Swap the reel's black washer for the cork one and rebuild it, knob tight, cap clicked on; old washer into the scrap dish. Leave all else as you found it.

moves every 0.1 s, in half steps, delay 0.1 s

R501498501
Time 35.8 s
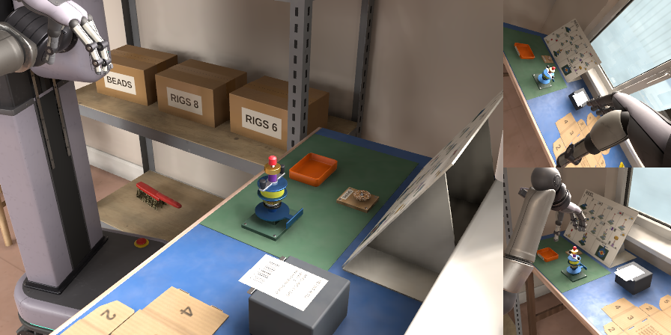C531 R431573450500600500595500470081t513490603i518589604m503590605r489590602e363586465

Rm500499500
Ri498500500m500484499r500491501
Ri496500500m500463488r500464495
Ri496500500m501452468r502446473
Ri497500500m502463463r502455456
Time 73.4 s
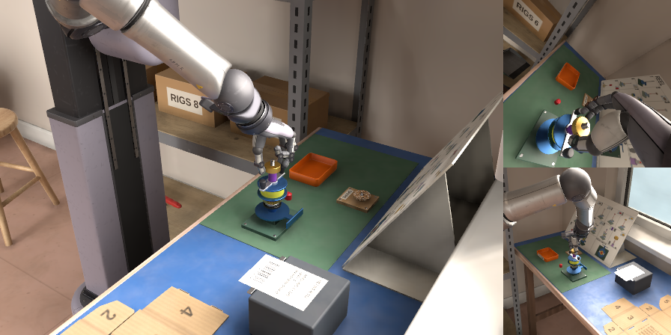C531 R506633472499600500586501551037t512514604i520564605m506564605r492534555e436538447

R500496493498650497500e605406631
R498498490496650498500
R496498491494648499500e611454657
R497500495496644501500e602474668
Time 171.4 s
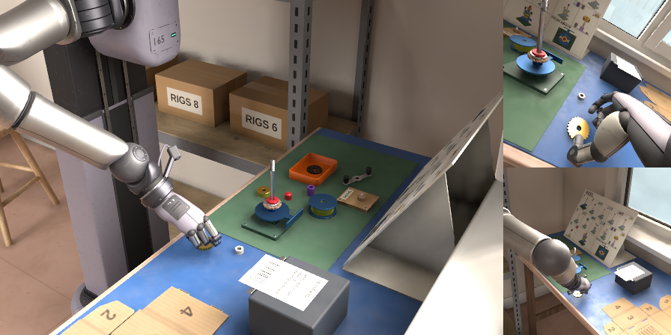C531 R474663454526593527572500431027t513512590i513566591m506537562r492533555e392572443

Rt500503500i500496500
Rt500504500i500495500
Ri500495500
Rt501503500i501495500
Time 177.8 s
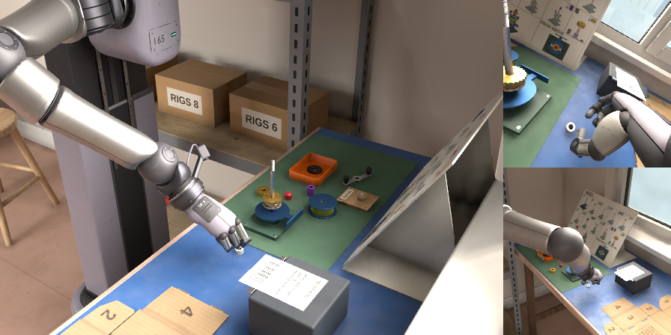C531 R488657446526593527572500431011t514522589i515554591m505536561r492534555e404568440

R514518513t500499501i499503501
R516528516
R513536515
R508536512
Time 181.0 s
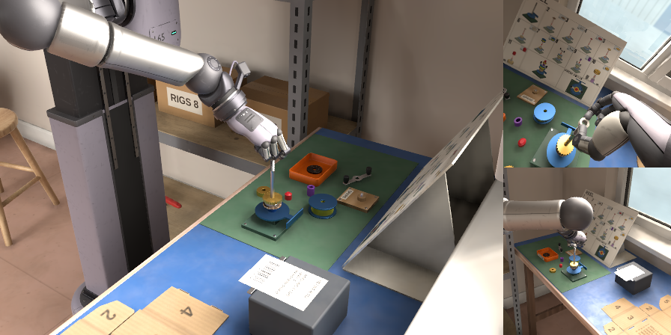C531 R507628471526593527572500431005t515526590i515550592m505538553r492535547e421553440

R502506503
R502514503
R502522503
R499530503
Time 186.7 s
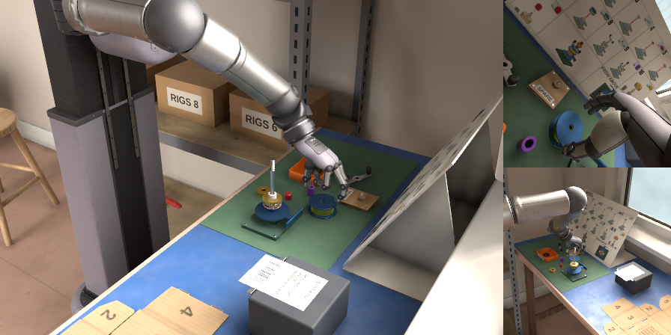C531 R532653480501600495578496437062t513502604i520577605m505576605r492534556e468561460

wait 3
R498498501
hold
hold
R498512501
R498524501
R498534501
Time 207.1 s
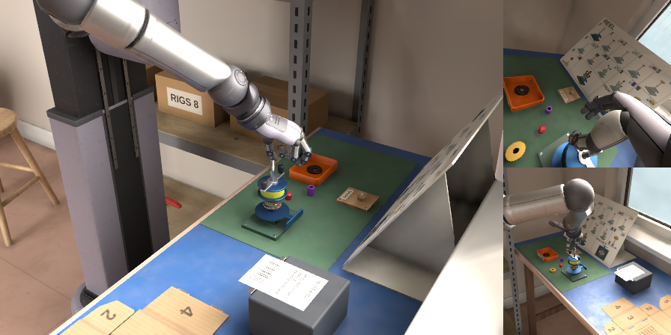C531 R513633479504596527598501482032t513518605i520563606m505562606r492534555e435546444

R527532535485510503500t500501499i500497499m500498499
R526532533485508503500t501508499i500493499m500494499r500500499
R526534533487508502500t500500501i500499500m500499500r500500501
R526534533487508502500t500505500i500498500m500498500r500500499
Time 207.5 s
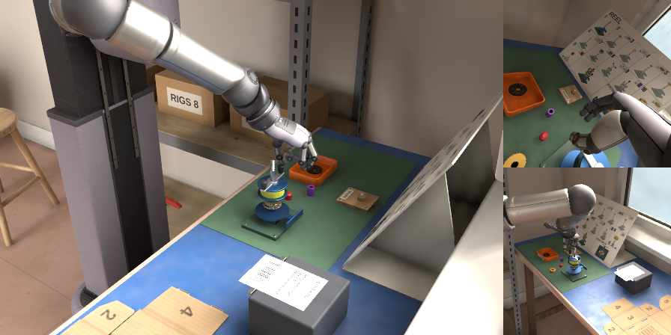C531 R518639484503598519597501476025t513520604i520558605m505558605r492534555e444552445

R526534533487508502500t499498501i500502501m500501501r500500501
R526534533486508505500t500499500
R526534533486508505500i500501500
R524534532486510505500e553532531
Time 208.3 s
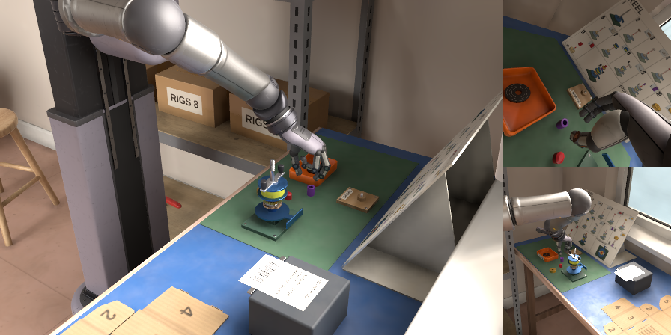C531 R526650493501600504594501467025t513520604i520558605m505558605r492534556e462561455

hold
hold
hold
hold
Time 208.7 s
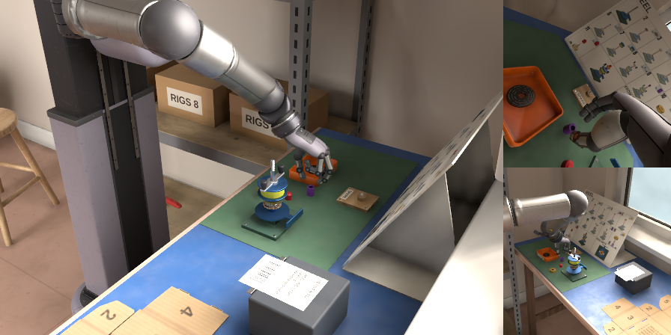C531 R528654495500600500593500464025t513520604i520558605m505558605r492534556e466564458

hold
hold
hold
R497500499
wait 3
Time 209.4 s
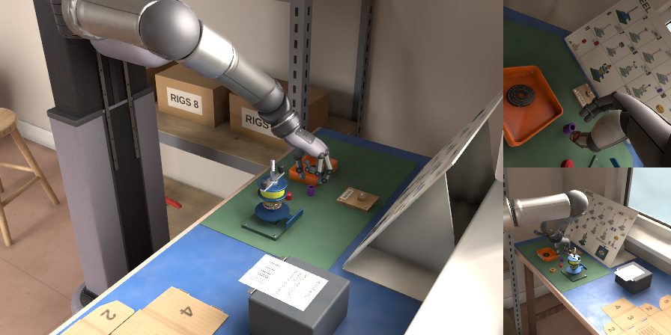C531 R527654495500600500593500464025t513520604i520558605m505558605r492534556e466564458

hold
R499514503
R499528503
R499538503
R500536500t500505500i500496500m500495500
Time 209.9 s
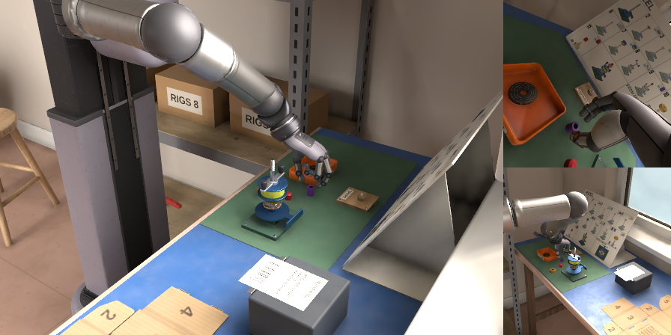C531 R527657495500600500593500464025t513520604i520558605m505558605r492534556e466565458

R500526500
Rt500505500i500495500m500494500
Rt500504500i500495500m500494500
Rt500504500i500495500m500494500
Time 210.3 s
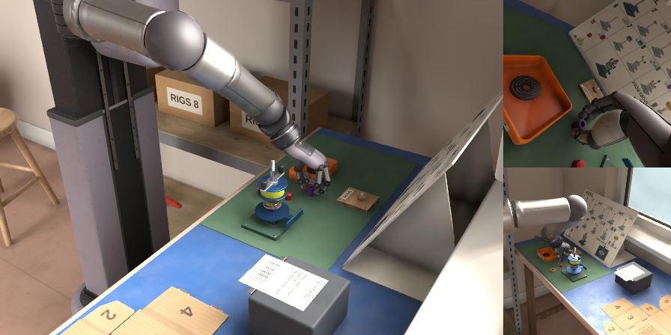C531 R527661495500600500593500464015t513525604i520554605m505553606r492534556e467569459

Rt500504500i500495500m500494500
Rt500499500i500495500m500499499
Ri500495500
Rt500506498i500499499m500496498
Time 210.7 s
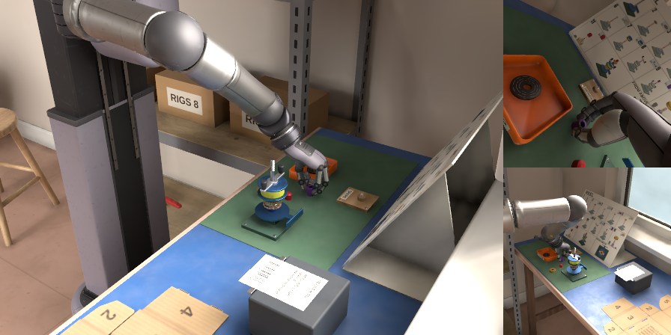C531 R527661495500600500593500464011t513525605i520549606m505549606r492534556e467569459

R497490499500498500500t501512497i499499499m500494498r500500498
R496474498500496500500t501510498m500495499
R488448489498488501500t501509498i499497499r500500497
R478422476498480501500m499494498
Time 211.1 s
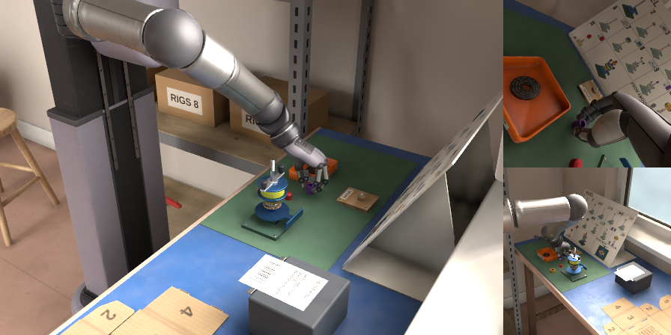C531 R527659495500600500594500466009t513528605i520549606m506548606r492534554e467568458

R466402465500474500500t500509497i499496498r500500498
R456390455500470500500r500500498
R452388448500468500500t501510497i499495498m500494497r500500498e404396460
R447390444500468500500t501511497r500500498e395398468
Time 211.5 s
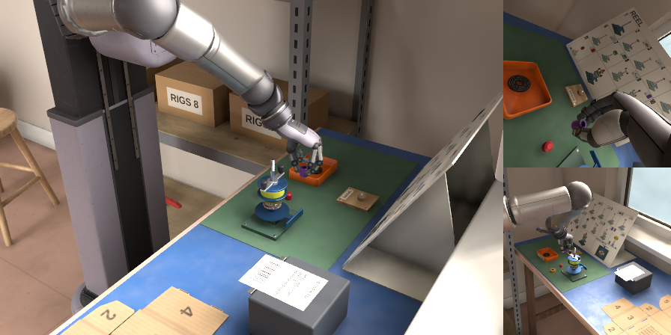C531 R522643489500600499598500480008t513528604i520549605m505548606r492534551e458554453

R443396439500468500500t501512497r500500498e390400481
R439408433501468502500m500494497r500500498e388402497
R440428434501470502500r500501498
R449456443500476500500
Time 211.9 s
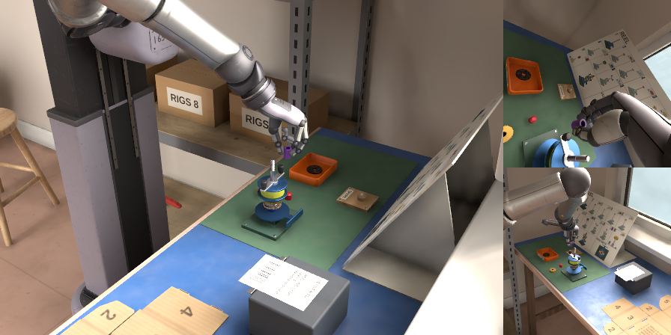C531 R512627478500600500600500498008t513528605i520549605m505548606r492534549e441538449

R462478459500484500500
hold
Rr500501499
hold
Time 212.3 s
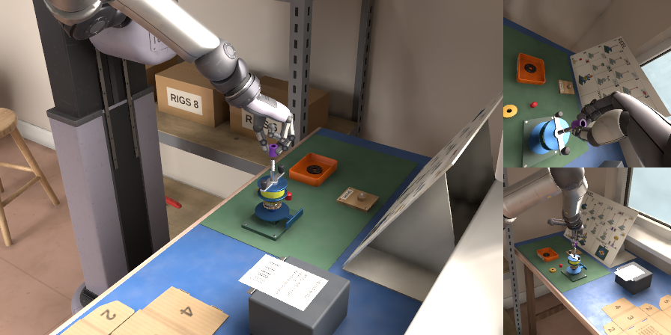C531 R506623471500600500600500507008t513528605i520549605m506548606r492535548e431529451

R500500500
hold
hold
R501506502496500501500
R500512500491500501500
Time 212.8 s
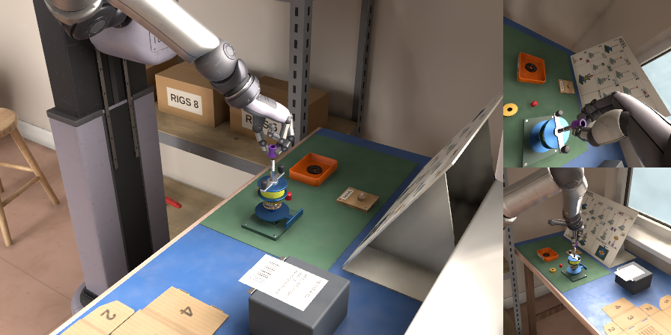C531 R506623471500600500600500507008t513528605i520549605m506548606r492536547e431529451

R500520500
R501526502494500499500
R501540502
R501552502
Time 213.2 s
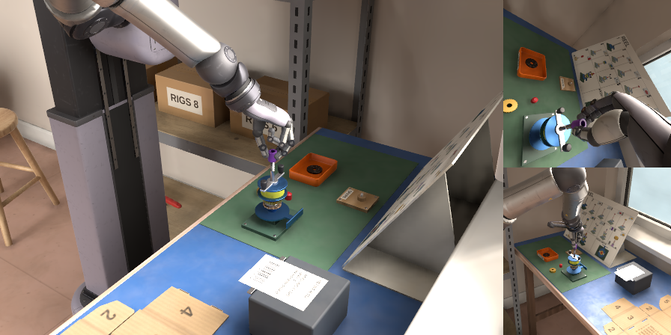C531 R506626471499600496600501507008t513528605i520549605m506548606r492536547e432532449

R501554502
R501546502t500509497i499496499m499495497
R498530501500498500500t500503499i500499499m500498499
Rt500499500i500501500m500501500
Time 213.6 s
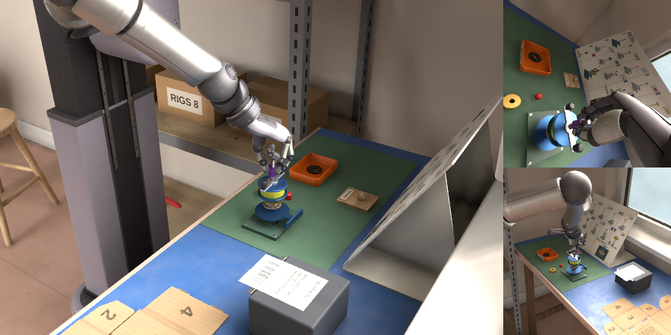C531 R506634471500600496600501507008t513528605i520549605m505548605r492536547e433541445

Rt500498500i500502500m500503500
Rt500497500i500503500m500504500
Rt500496500i500504500m500504500
R501500502t500495500i500507500m500508500r500499504
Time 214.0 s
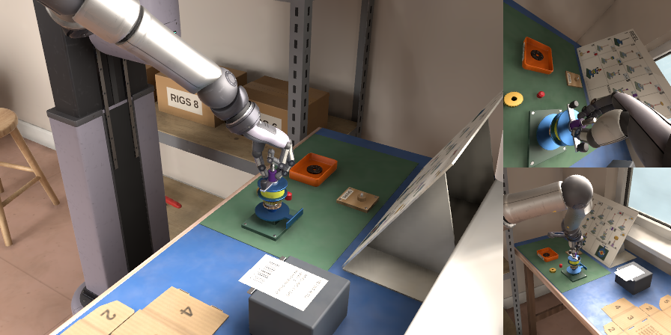C531 R506636471500600496600500508013t513526605i520552605m505550605r492536547e433542445

Rt499496500i500504500m500506500
Rt499498500m500504500r500499504
R501492504500498500500r500499505
R499474506500494500500e493474507
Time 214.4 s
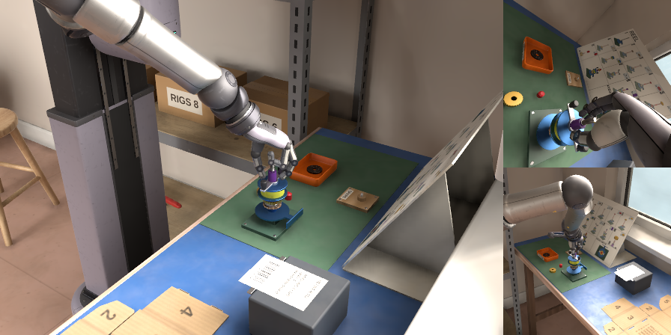C531 R506636470500600496600500508023t513521605i520557605m505557605r492535551e433543445

R499456513500486500500t500495500i500505501m500505500e496452519
R496450532501476502500t500493500i500508501m500507500e503440529
R493464553501466502500i500507500r500500501e516448530
R490500573503458501500e527484515
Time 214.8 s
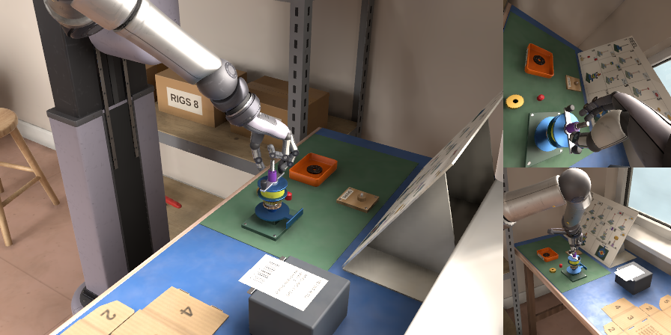C531 R506631472500600496599501514030t513518605i520561606m505561605r492534555e433537447

R489538583503452501500e538522498
R488566584503450501500
R489582578504448502500
R490592570504448502500
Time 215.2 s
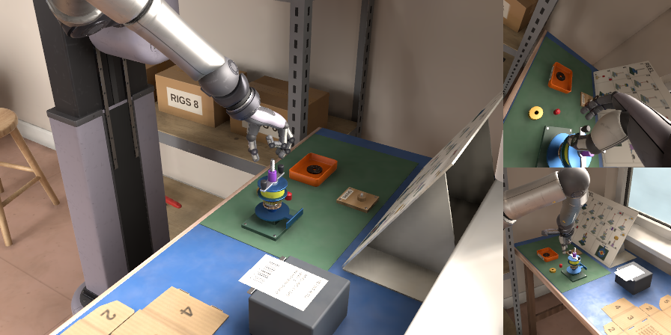C531 R504634484500600497592501539037t512514605i520564605m505564605r492534555e438538448

R493596561503452501500
R493590546503456501500
R494574531503466501500
R497546517502478499500
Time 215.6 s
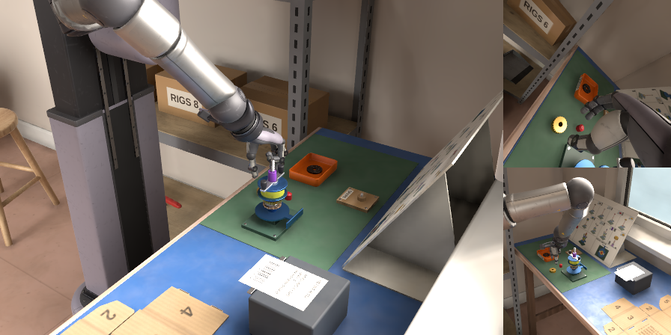C531 R503650494500600499578501563037t512514605i520564605m505564605r492534555e449549448

hold
R499508503500496500500
hold
hold
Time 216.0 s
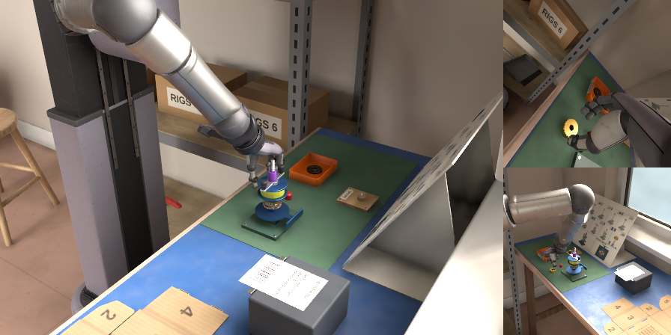C531 R502656496500600500572500570037t512514605i520564605m505564605r492534555e452554449

R501512502
R501524502
R499534503
R500534500t500506500i500496500m500495500
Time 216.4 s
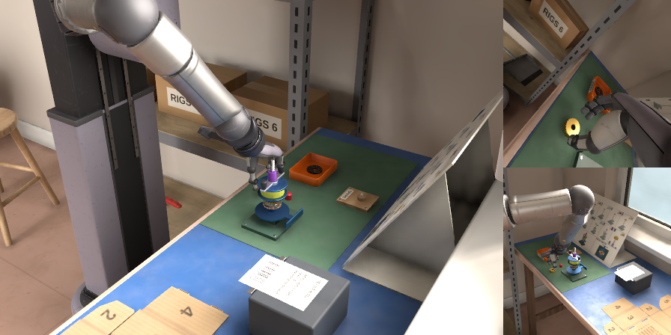C531 R502657496500600500572500570037t512514605i520564605m505564605r492534555e452555449

R498524501t500507500i500495500
Rt500507500i500495500m500495500
Rt500506500i500495500m500494500
Rt500501500i500495500m500495500
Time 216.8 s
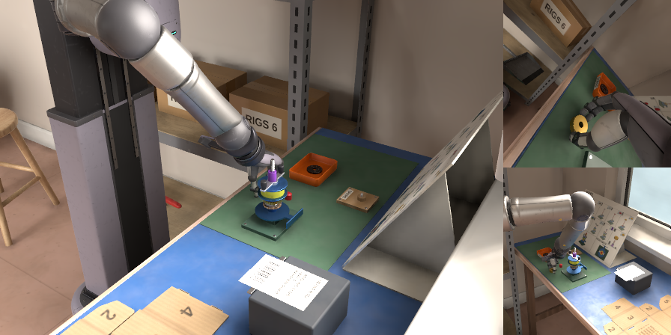C531 R502662496500600500572500570027t513520605i520560605m505560605r492534555e453560448

R501500502500502500500i500495500m500499500
Rt500506499i499499500m500498499
Rt501512497i499498499m500497498r500500498
Rt501514497i499498499m500496498
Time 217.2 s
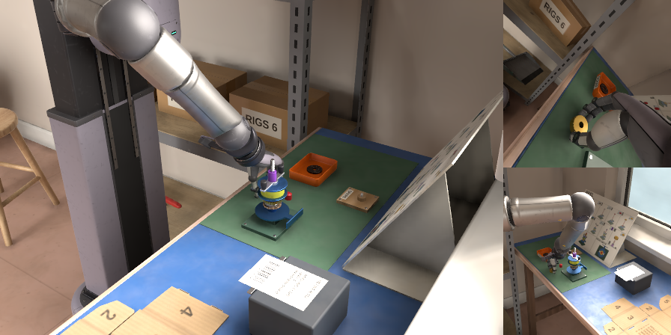C531 R502662496500600500572500569025t512520605i520557606m505558606r492534555e452560448

R499490503500494500500t501510498r500500497
R501472502500484500500t501508498i499496499
R502454499500472500500r500500498
R501440494500462500500r500500498
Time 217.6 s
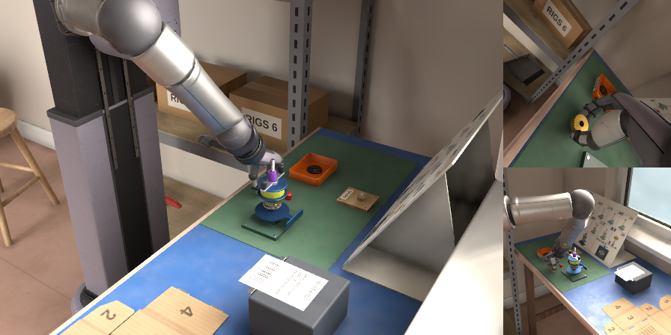C531 R503660496500600500569500573024t513522605i520558605m505558605r492534552e453558449

R501434487500456500500e533406550
R502430482498452501500t500509498r500500498e529410556
R502430479498450501500t500510498i500495499m500495499r500500498e523420555
R503432476498450501500t500511497m500494498r500500498e517434549
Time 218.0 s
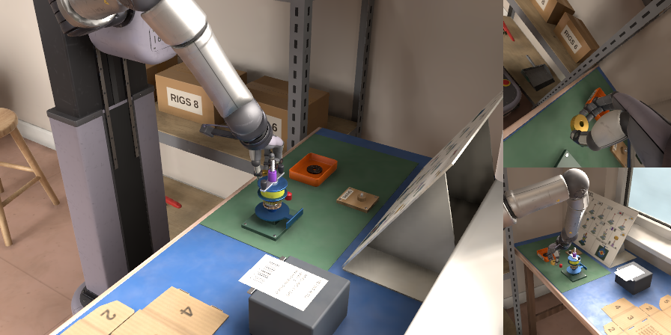C531 R503649494500600500549500587024t513522605i520558605m505558605r492534550e458544456

R503434473498448501500t501512497i499494499r500501498e512446542
R504436471498448501500e508456536
R504436468500448500500e504464531
R505438465500450500500
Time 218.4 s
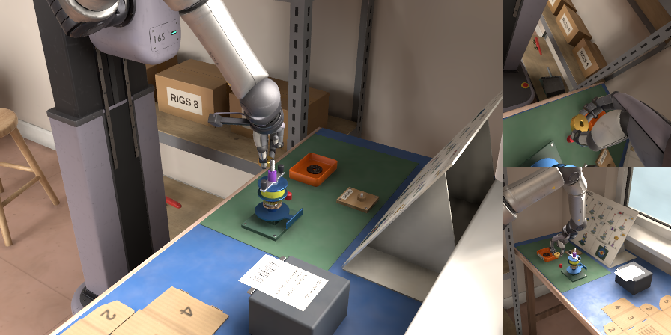C531 R503639489500600500522500598023t513522605i520558605m505558605r492535548e460535463

R505440462500450500500r499501499
R505444458498450501500
R504448453498448501500
R508454448498448501500
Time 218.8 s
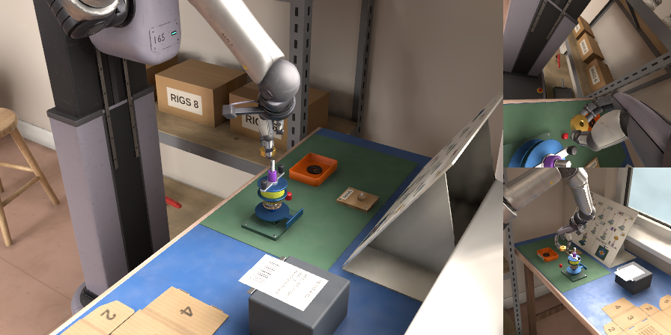C531 R504629483501600500493500600023t513522605i520558606m505558605r491536547e460531466

R508466445501450502500
R508482445501454502500
R505494455498464501500
R502500472498478501500
